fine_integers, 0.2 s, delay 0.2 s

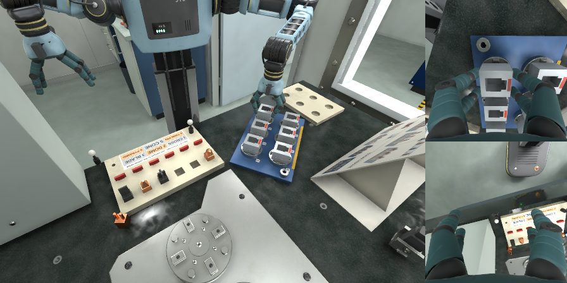R 333 -351 252, 0 0 -100, 0 100 0, 112, tips 19 -66 131, 19 66 131, -19 66 131, -19 -66 131. L 418 266 72, 0 0 -100, 66 75 0, 45, tips 19 30 130, 19 -31 131, -19 -31 131, -19 30 131. Base. Camera 969 -100 548, -68 19 -71, 29 96 -2
33310,-35064,25210,-12,-31402,-18,11170,1858,-6585,13116,1857,6570,13121,-1857,6570,13121,-1857,-6570,13121,41800,26643,7151,11033,29390,-18,4461,1862,2991,13034,1857,-3090,13066,-1857,-3083,13089,-1857,3002,13075,0,0,0

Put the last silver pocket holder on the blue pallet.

33302,-35078,25205,-12,-31412,-18,11170,1859,-6583,13116,1857,6567,13123,-1857,6567,13123,-1857,-6567,13123,41752,26610,6170,11026,29376,-7,2978,1862,1186,12630,1857,107,11906,-1857,106,11933,-1857,-85,12005,-8,6,-1
